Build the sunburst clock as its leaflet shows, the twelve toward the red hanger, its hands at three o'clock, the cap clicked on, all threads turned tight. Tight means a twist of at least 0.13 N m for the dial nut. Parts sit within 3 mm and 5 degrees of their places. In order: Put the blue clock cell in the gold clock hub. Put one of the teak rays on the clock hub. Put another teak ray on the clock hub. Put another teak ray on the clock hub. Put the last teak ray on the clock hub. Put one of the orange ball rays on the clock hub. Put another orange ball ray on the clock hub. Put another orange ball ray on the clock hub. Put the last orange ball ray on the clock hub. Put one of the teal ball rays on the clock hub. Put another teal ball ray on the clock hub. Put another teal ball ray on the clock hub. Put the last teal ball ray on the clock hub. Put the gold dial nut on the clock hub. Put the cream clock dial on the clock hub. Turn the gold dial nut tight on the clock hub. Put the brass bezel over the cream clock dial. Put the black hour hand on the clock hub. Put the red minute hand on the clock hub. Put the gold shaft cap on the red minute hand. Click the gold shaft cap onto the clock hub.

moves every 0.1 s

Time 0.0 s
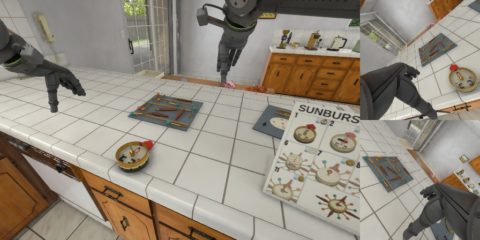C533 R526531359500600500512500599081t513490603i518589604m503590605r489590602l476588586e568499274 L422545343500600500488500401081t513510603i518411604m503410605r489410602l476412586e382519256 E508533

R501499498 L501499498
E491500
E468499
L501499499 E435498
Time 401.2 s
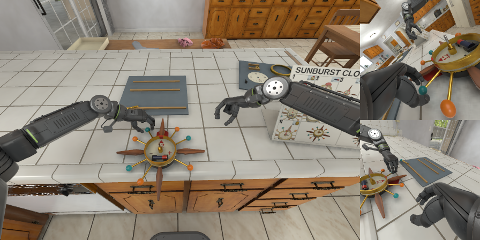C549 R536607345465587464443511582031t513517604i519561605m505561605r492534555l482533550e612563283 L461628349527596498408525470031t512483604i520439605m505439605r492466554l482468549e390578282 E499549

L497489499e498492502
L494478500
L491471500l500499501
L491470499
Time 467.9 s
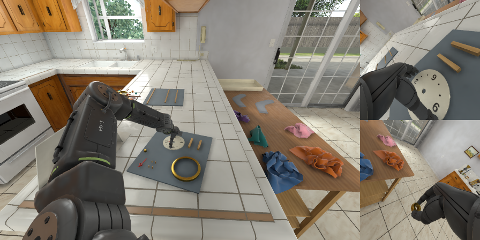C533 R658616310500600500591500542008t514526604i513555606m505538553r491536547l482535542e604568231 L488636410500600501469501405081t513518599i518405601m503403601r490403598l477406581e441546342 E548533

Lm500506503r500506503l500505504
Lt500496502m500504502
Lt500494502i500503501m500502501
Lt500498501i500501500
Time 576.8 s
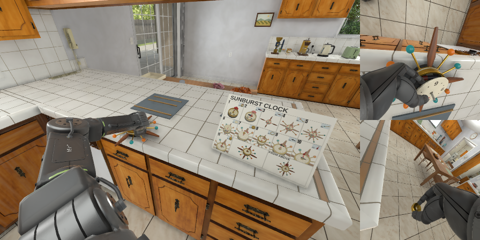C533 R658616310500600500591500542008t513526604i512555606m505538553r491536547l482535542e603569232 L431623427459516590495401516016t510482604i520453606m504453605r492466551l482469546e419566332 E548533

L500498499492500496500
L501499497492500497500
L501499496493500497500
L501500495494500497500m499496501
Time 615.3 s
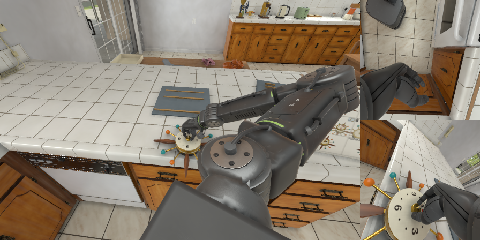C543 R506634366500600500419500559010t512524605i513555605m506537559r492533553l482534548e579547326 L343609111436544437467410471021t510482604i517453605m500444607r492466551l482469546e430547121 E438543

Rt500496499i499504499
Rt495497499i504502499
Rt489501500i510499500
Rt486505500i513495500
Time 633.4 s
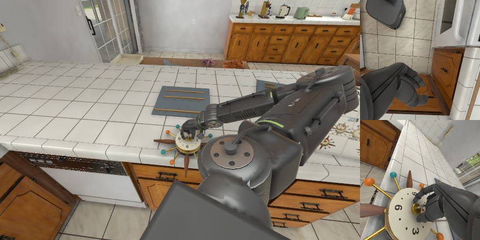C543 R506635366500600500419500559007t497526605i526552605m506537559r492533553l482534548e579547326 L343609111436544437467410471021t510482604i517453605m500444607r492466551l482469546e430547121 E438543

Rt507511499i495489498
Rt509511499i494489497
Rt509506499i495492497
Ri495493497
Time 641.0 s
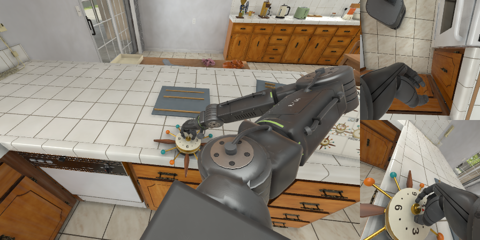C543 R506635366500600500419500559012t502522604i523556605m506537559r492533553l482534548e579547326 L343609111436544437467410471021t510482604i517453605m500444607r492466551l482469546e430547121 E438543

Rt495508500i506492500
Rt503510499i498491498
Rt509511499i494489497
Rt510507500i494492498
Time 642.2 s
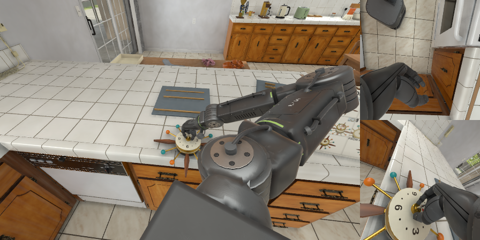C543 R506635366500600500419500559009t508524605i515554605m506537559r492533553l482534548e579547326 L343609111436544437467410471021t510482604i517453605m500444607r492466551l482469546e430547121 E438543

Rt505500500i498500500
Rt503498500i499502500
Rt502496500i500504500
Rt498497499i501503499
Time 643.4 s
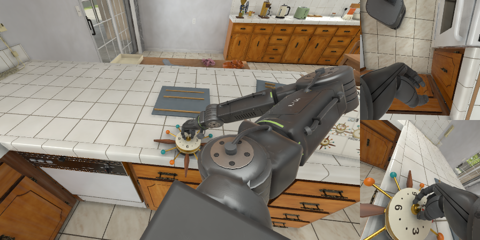C543 R506635366500600500419500559001t501530604i524549605m506537559r492533553l482534548e579547326 L343609111436544437467410471021t510482604i517453605m500444607r492466551l482469546e430547121 E438543

Rt509505499i495493497
Rt509506499i494493497
Rt510506498
Rt510507498i494493497
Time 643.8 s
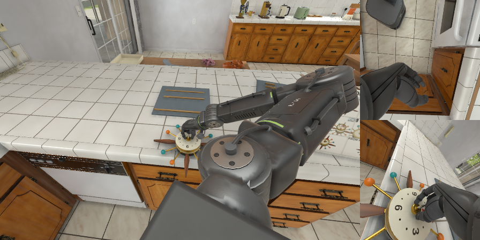C543 R506635366500600500419500559005t503527604i521552605m506537559r492533553l482534548e579547326 L343609111436544437467410471021t510482604i517453605m500444607r492466551l482469546e430547121 E438543

Rt511508497
Rt511509497i495491496
Ri497490497
Rt508511497i498490497
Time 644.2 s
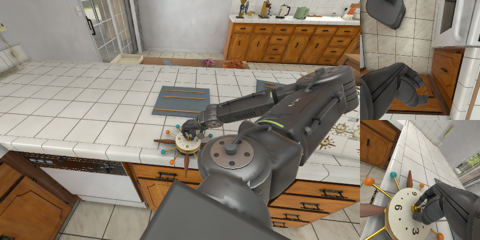C543 R506635366500600500419500559009t511524605i514554605m506537559r492533553l482534548e579547326 L343609111436544437467410471021t510482604i517453605m500444607r492466551l482469546e430547121 E438543

R501500499t503499500i498501500
Rt502496500i498504500
Rt500496499
Rt495497499i504502499
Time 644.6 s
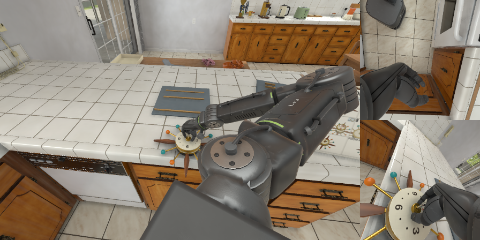C543 R506635366500600500419500559014t513521604i512558605m506537559r492533553l482534548e579547326 L343609111436544437467410471021t510482604i517453605m500444607r492466551l482469546e430547121 E438543

Rt489501500i510499500
Rt486505500i514495499
Rt489508500i511493500
Rt496509500i504492499
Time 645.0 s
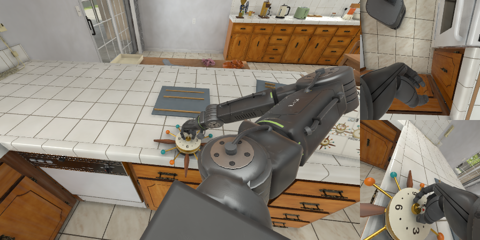C543 R506635366500600500419500559007t498525604i526553605m506537559r492533553l482534548e579547326 L343609111436544437467410471021t510482604i517453605m500444607r492466551l482469546e430547121 E438543

Rt504510500i497490499
Rt509511499i494489497
Rt509506500i494492498
Rt509506499
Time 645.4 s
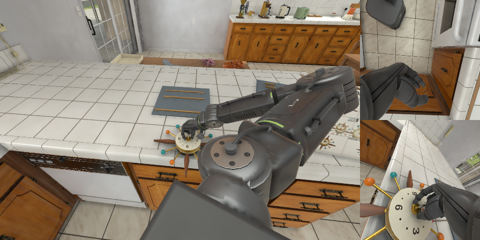C543 R506635366500600500419500559002t501529605i524550605m506537559r492533553l482534548e579547326 L343609111436544437467410471021t510482604i517453605m500444607r492466551l482469546e430547121 E438543

Rt509505499
Ri496493497
Rt509506499i495493497
Rt509507498
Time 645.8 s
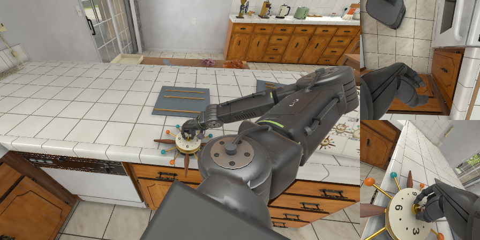C543 R506635366500600500419500559005t503527605i521552605m506537559r492533553l482534548e579547326 L343609111436544437467410471021t510482604i517453605m500444607r492466551l482469546e430547121 E438543

Rt510507498i495492497
hold
Ri496491496
Rt502499499i498500499
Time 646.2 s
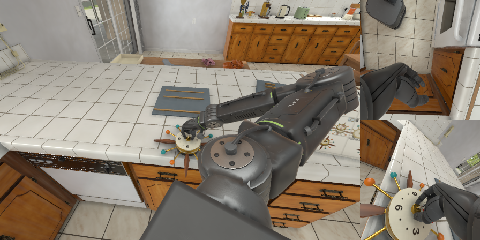C543 R506635366500600500419500559009t508525605i517554605m506537559r492533553l482534548e580547326 L343609111436544437467410471021t510482604i517453605m500444607r492466551l482469546e430547121 E438543

Rt500497499i500503499
R501500500t499496500i501504500
Rt497497500i503502500
Rt494500500i506499500
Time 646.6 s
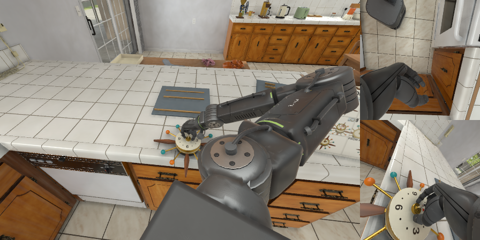C543 R506635366500600500419500559014t506521604i518557605m506537559r492533553l482534548e579547326 L343609111436544437467410471021t510482604i517453605m500444607r492466551l482469546e430547121 E438543

Rt491504500i508496500
Rt491506500i508494500
Rt496507500i504494499
Rt503509500i499492499
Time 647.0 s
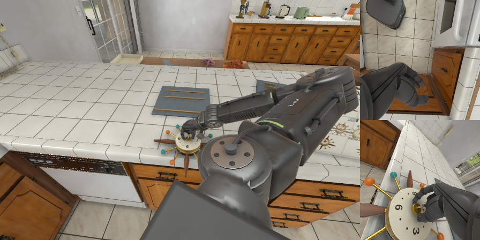C543 R506635366500600500419500559007t497526604i527552605m506537559r492533553l482534548e579547326 L343609111436544437467410471021t510482604i517453605m500444607r492466551l482469546e430547121 E438543

Rt508511499i494490497
Rt509510499i494490498
Rt509505500i495493498
hold
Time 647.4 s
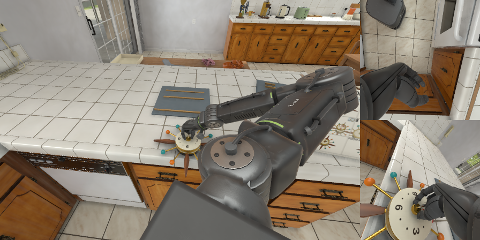C543 R506635366500600500419500559001t501529604i523549605m506537559r492533553l482534548e579547326 L343609111436544437467410471021t510482604i517453605m500444607r492466551l482469546e430547121 E438543

hold
Rt508506499i497493497
hold
Ri497493497
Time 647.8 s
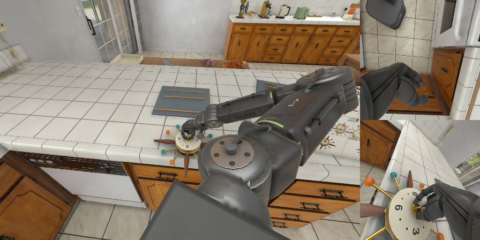C543 R506635366500600500419500559003t502528604i523550605m506537559r492533553l482534548e579547326 L343609111436544437467410471021t510482604i517453605m500444607r492466551l482469546e430547121 E438543

Ri496493497
R501500500
Rt508507499
Rt504506499i499494498
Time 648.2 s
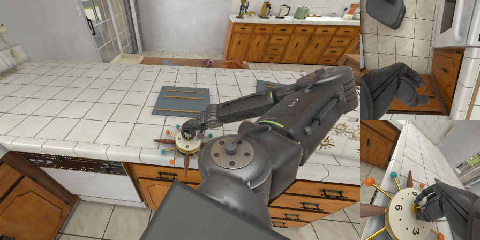C543 R506635366500600500419500559004t503527605i521551605m506537559r492533553l482534548e579547326 L343609111436544437467410471021t510482604i517453605m500444607r492466551l482469546e430547121 E438543

Rt499501499i502500499
Rt496497500i503503500
Rt498496500i501504500
Rt503494500i497505500
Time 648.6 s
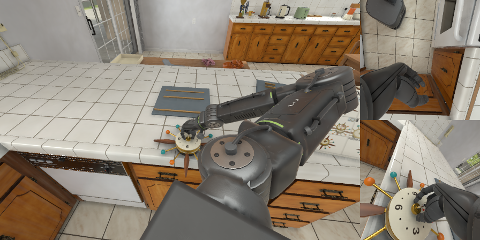C543 R506635366500600500419500559008t500525604i524554605m506537559r492533553l482534548e579547326 L343609111436544437467410471021t510482604i517453605m500444607r492466551l482469546e430547121 E438543

Rt508494500i492505500
Rt511495500i490504500
Rt499501500i501500500
Rt502500500i498501500m500499502r500500501
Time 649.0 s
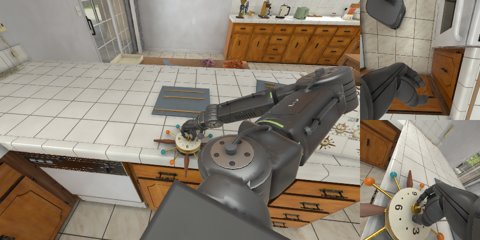C543 R506635366500600500419500559014t507521605i518558605m506537559r492533553l482534548e579547326 L343609111436544437467410471021t510482604i517453605m500444607r492466551l482469546e430547121 E438543

Rt504499500i497501500m500499503r500500502l500500501
Ri495502501
Rt504507500i496499500l500499501
Rt502506500i499497500l500499501
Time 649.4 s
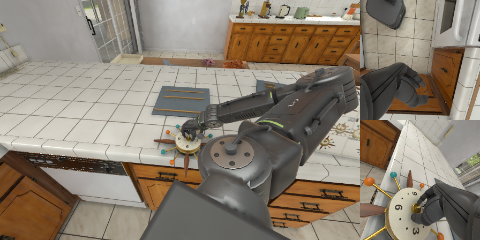C543 R506635366500600500419500559015t512521605i513559606m506536562r492533555l482533549e579547326 L343609111436544437467410471021t510482604i517453605m500444607r492466551l482469546e430547121 E438543

R501500499500512500500i499495500e505512494
R501500500500534500500t500500499i500495500
R500500500500555500500t500502500i500499500
R499499500501569500500t501506498i501495498e497552502
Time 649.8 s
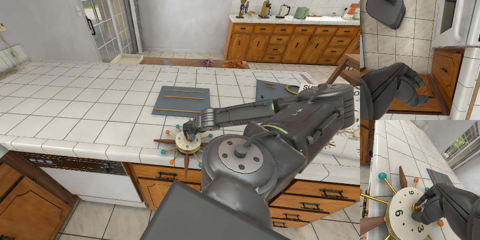C543 R506635366501600498447502585010t512524605i513557606m506537562r492533555l482533550e582555323 L343609111436544437467410471021t510482604i517453605m500444607r492466551l482469546e430547121 E438543

R500498501502561501500t501511497i501491497m500500498r500500498l501500498e485530517
R500498501503540501500t501512496i501487496m500500497
Rt501511497r500500497
Ri501489497m500500497l501500498
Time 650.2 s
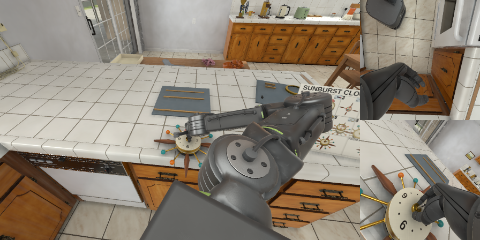C543 R506635366499600500488500599009t512525604i513555605m506537559r492533553l483533548e579563327 L343609111436544437467410471021t510482604i517453605m500444607r492466551l482469546e430547121 E438543

Rt502513497m500500497r500500498
R501499500500501500500t502511497i501492498r500500498l500500498
Rt502508498i501496499m500500497r500500498l500500498
Rt502506498i501497499
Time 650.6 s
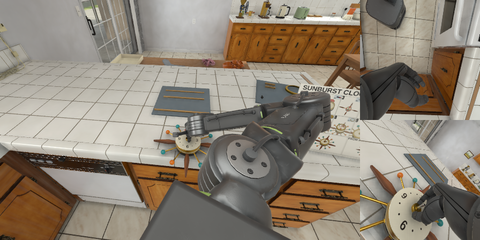C543 R506635366500600500490500599009t512525604i513556605m506537556r492533551l483533546e578563328 L343609111436544437467410471021t510482604i517453605m500444607r492466551l482469546e430547121 E438543

Rt501505499i500497500
R501499501t500502500i500499500m500500501l500500501
R501499501500497499500t499500500i499500500r500500501e499492503
R501499501500482499500t500499500i500501500e505482497
R500500500500465499500t500499500i500502500
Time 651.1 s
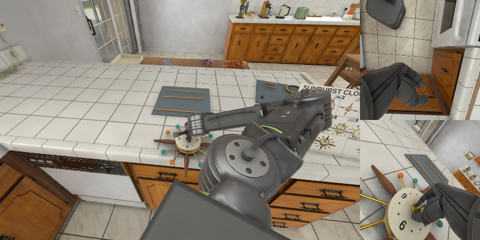C543 R506635366500600500485500599011t512523605i512556605m506537556r492533551l482533546e578561328 L343609111436544437467410471021t510482604i517453605m500444607r492466551l482469546e430547121 E438543

R501500500500451500500t500498500i500503500
R502499500500446501500i500502500
R502498501500447501500i500500499
R502498501500451501500t500498500m500500502r500500501l500500501
